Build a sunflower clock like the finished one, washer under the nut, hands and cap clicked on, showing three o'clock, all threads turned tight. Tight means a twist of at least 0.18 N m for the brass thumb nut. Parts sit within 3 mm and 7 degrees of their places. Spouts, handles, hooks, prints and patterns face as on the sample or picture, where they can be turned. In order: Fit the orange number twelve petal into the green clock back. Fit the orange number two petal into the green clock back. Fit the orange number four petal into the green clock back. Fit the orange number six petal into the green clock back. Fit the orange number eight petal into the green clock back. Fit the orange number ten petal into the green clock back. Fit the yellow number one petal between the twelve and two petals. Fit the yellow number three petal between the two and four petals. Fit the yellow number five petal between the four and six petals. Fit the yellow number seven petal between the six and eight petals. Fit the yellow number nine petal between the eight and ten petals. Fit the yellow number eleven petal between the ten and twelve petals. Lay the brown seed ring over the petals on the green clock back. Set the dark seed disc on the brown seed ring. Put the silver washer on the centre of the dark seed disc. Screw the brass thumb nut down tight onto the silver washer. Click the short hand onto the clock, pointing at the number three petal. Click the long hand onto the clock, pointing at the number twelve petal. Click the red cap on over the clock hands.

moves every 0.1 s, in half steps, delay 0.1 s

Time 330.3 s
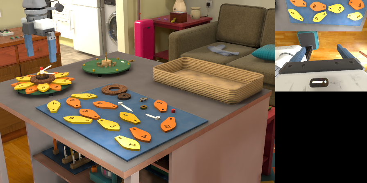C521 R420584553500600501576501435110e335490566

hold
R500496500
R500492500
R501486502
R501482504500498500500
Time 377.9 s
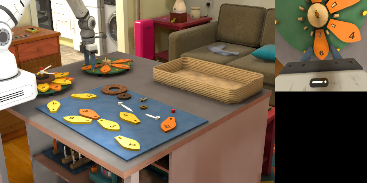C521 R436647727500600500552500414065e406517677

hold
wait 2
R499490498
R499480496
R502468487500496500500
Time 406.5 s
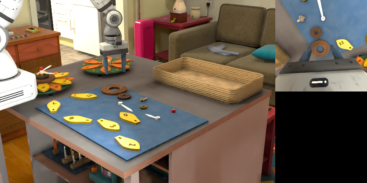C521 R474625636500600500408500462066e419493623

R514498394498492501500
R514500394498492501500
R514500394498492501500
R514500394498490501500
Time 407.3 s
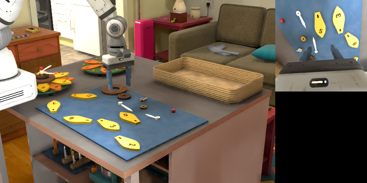C521 R481625591500600501413501450066e422494600

R514500394498492501500
R515498395498490501500
R515500395498490501500
R514500394500492500500
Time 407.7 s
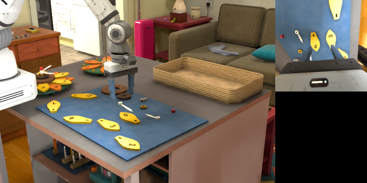C521 R484625568500600500417500444066e424498588

R514504394500492500500
R515514395498492499500
R514528398498492501500
R512544407500492500500
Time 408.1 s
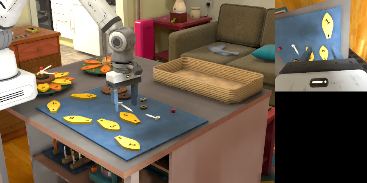C521 R487627545500600500421500439066e427504576

R510554420500492500500
R508556443
R506552465498498499500
R502540485
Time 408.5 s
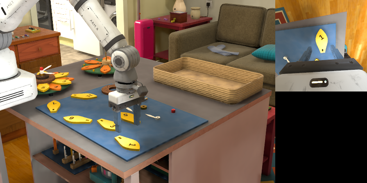C521 R490638530500600501424500435066e432515565

R499524496
R500510500
R500504500
hold
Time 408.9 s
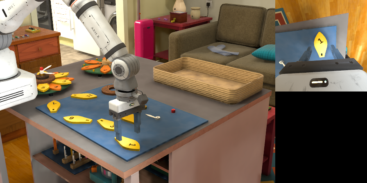C521 R490643529500600500424500435066e434519563

hold
hold
R501508502
R502516501
R502526499
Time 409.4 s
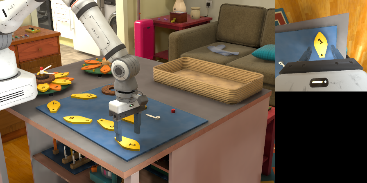C521 R490644529500600500424500435066e434519563

R502530499
R500528500
R500522500
R500512500
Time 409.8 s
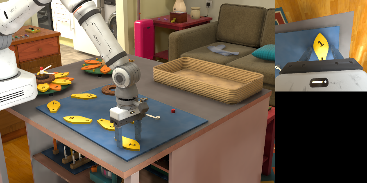C521 R490650529500600500424500435066e436523562

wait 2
R500500500500500500460
R500500500500500500460
R500500500500500500460
hold
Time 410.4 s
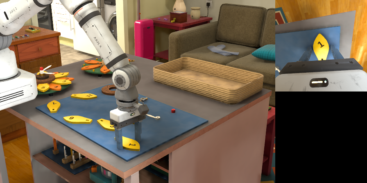C521 R490651529500600500424500435066e437524561

R500500500500500500460
R500500500500500500490
R500500500500500500490
R500500500500500500490
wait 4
R499490502
R499478504
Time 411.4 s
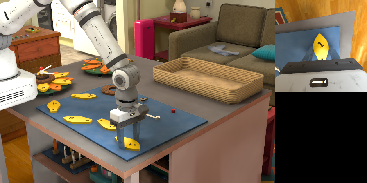C521 R490651529500600500424500435052e437524561

R500460513500498500500
R500448527500496500500
R498446551501494502500
R497452574501490502500
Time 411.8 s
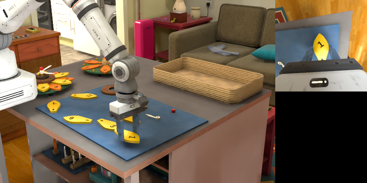C521 R490644532500600500425500434052e434519564

R496468593500488500500
R496484606502488499500
R496494612502488499500
R496498612500486500500
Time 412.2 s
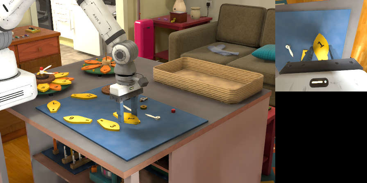C521 R489637551500600500430500428052e432509576

R496500612500486500500
R494500612502486501500
R496500612502488501500
R496500612500488500500
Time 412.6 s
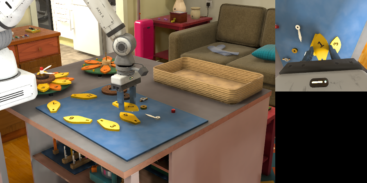C521 R488637575500600500438500422052e432505589

R496500612500486500500
R496498612502486499500
R493500611502486499500
R495500610502486499500
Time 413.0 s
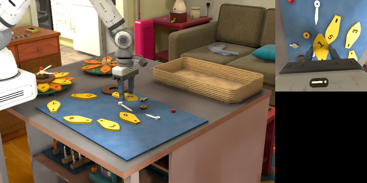C521 R486637599500600500446500416052e432503602

R496500612500486500500
R496500612500488500500
R496500612502488499500
R496500612502486501500
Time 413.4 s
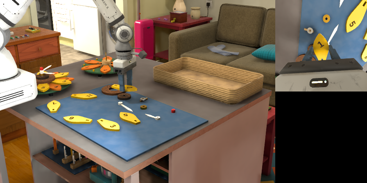C521 R485637623500600499455499411052e432503616

R496498612501486502500
R494498612500488500500
R496498612502488499500
R495500610502486499500
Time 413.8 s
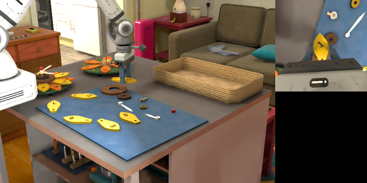C521 R484636647500600499463499407052e431504629

R495500610502486499500
R494500612502486499500
R495500610500486500500
R495500610500488500500
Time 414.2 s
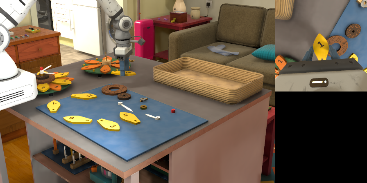C521 R483637671500600500473500404052e429508642

R496500612502488499500
R496498612502486499500
R495500610500486500500
R495500610500486500500
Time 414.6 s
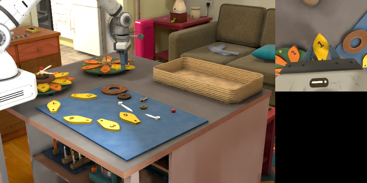C521 R482637695500600500483500401052e427515655

R493500611502488499500
R495498610502488499500
R494498606500488500500
R494500600500488500500
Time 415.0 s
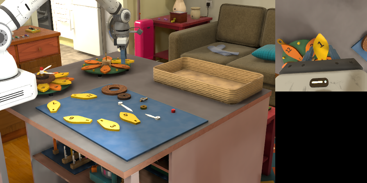C521 R480636719500600500493500400052e426525667

R495504583502490499500
R497506561502492499500
R500510535
R499514517
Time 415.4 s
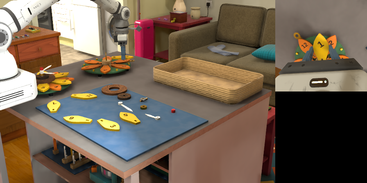C521 R479637737500600500500500400052e425536676

R499514504500498500500
R500508500
R500506500
hold
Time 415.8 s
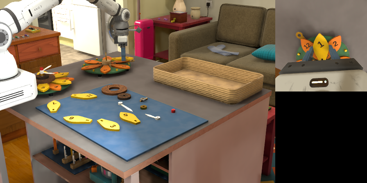C521 R479640739500600500502500400052e425539677

hold
hold
hold
R501504498
R501508498
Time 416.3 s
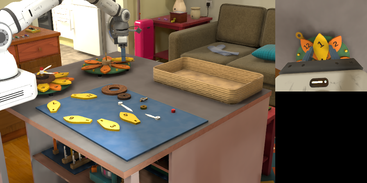C521 R479640740500600500502500400052e425540677

R500512500
R500512500
R500510500
R500510500
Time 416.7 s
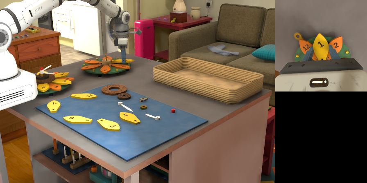C521 R480643739500600500502500400052e425541678

R500508500
R500508500500500500514
hold
R500502500
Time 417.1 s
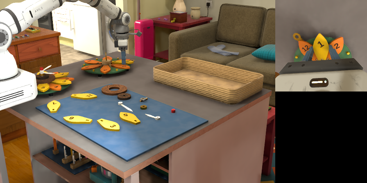C521 R480645739500600500502500400052e426542678

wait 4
R499500498
hold
hold
hold
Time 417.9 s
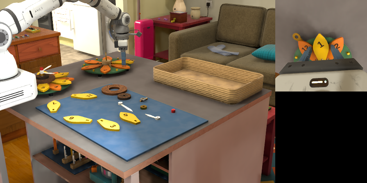C521 R480645739500600500502500400066e426542678

R500492500
R499484498
R499478488500502500500
R498474473500504500500
R498476451502508499500
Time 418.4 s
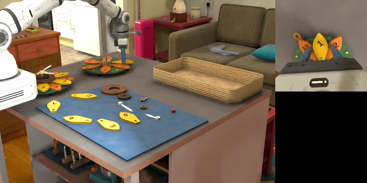C521 R479643738500600500501500400066e425540677

R495484428500510500500
R496492407500512500500
R497498397500514500500
R495500393500514500500
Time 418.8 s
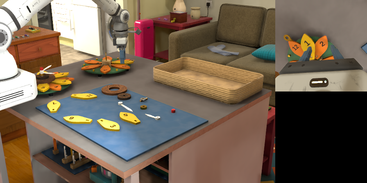C521 R479639724500600500494500400066e425528670

R494500393498514501500
R495498391498516501500
R495498391500516500500
R495500391501514502500
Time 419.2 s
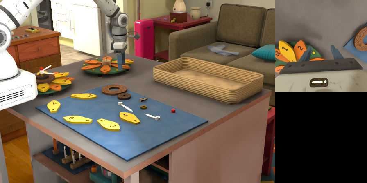C521 R478639701500600500483500402066e426516658

R495500393499514502500
R495500393498516501500
R495498391500516500500
R495498391500514500500
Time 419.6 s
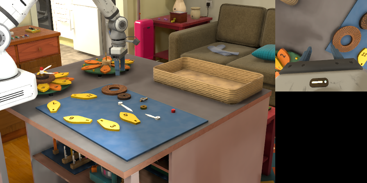C521 R477639677500600500472500404066e427509646

R495500391498514501500
R495500393498516501500
R495500391500516500500
R495500391500514500500
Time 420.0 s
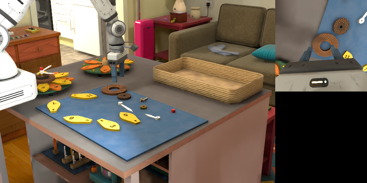C521 R476639654500600500461500408066e428504634

R495500391498514501500
R495500393498514501500
R495498391498514499500
R495500391498516501500
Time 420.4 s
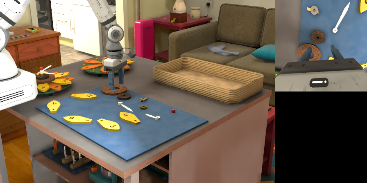C521 R475639631500600501451500413066e429501620

R495500391500516500500
R495500391500516500500
R495498391498514501500
R495500391498514501500
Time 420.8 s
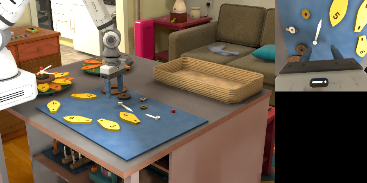C521 R474639607500600501441501419066e429500606

R495500391498514501500
R495500391500516500500
R494500395499516498500
R495504406498514499500
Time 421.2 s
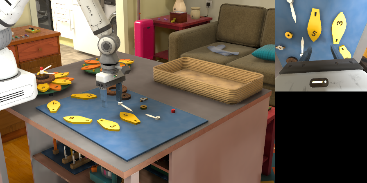C521 R473639584500600501433500426066e428500593

R495508418498510501500
R498512442498508501500
R497516463
R499514484500502500500
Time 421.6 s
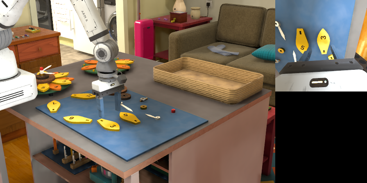C521 R472641566500600500427500432066e428502582

R500510494
R502506499
hold
hold
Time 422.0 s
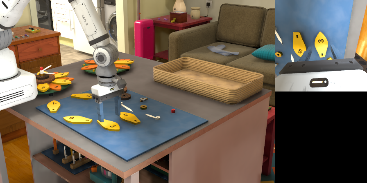C521 R472643564500600501426500433066e429504580

hold
hold
R498508501
R498516499
R498526499
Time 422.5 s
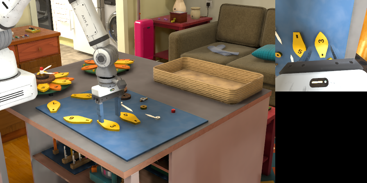C521 R472644564500600500426500433066e429505580

R500530500
R500528500
R500522500
hold
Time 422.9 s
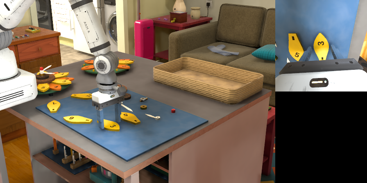C521 R472650564500600500426500433066e433509579

R500502500
R500500500500500500460
R500502500500500500460
R500502500500500500460
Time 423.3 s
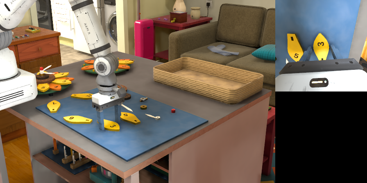C521 R472651564500600500426500433060e433510579

R500500500500500500460
R500500500500500500490
R500500500500500500490
R498500501500500500490
hold
R500500500
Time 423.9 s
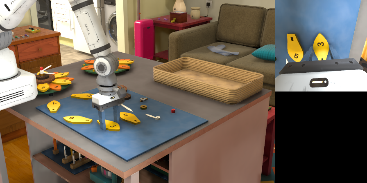C521 R472651564500600500426500433052e434510579

hold
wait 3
R500490500
R499476504
R500460513
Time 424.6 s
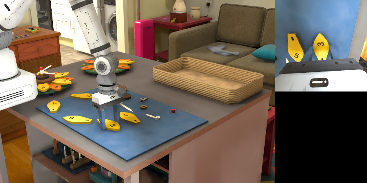C521 R472650564500600500426500433052e433509579

R500448527
R500446550500502500500
R499452573500504500500
R499468594500504500500
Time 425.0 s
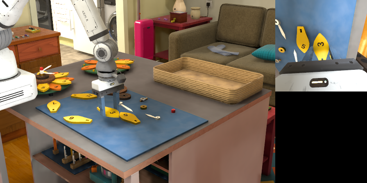C521 R472640572500600500425500433052e428502585

R498482605500504500500
R499494611
R497498611502504501500
R497500611502504501500
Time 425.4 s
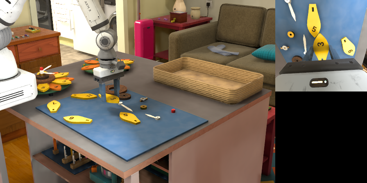C521 R471636595500600499424500435052e426497598

R497500611502504499500
R499500611500504500500
R499500611500504500500
R497500611502504499500
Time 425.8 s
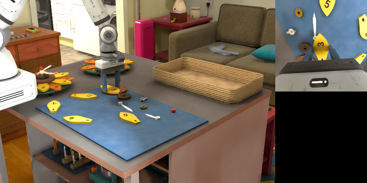C521 R471636618500600499422499438052e425497612

R497500611502504499500
R497500611502504499500
R499500611502504499500
R499500611502504499500
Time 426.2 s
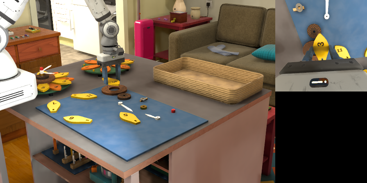C521 R470636642500600499420500440052e425498626

R497500611502504499500
R497500611500504500500
R497498609501504502500
R497500609502504501500
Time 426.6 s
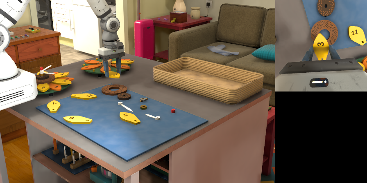C521 R469636666500600499418500443052e423501639

R499500609502504499500
R497500611502504499500
R497498611500504500500
R499498609500504500500
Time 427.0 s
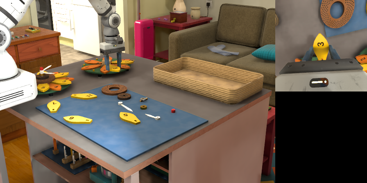C521 R469636690500600500416500446052e422507651

R498500605502504499500
R497504597502504499500
R497506582
R499512559502502499500
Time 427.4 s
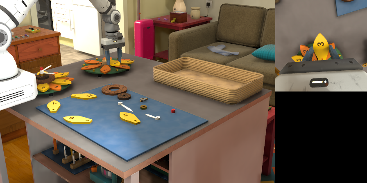C521 R468637712500600500415500448052e420514663

R501516537
R499514517
R500510506500500500500
R500506500
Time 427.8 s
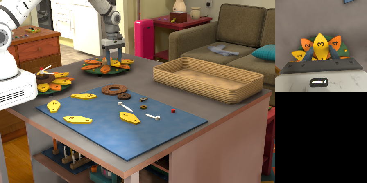C521 R468640719500600500414500449052e420520668

hold
hold
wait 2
R500504500
R500508500
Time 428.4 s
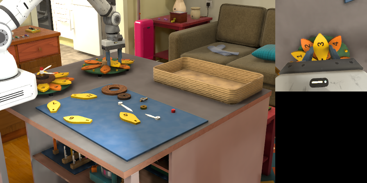C521 R468640719500600500414500449052e421520668

R500512500
R500512500
R500512500
R500512500
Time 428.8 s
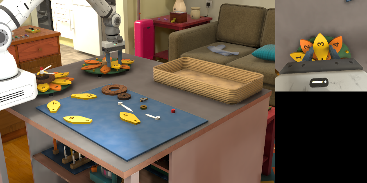C521 R468643719500600500414500449052e421522669

R499510498
R499506498500500500514
R499504498
hold
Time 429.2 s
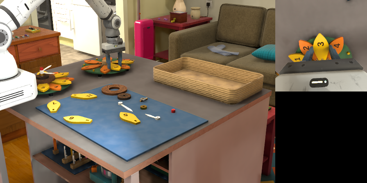C521 R468645719500600500414500449052e422523669

R500502500
hold
hold
hold
hold
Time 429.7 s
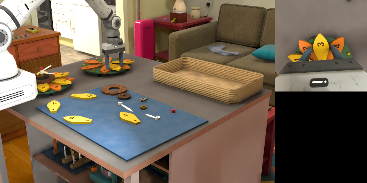C521 R468645719500600500414500449066e422523669

R500492500
R499486498
R500478494
R501474489
R504478472
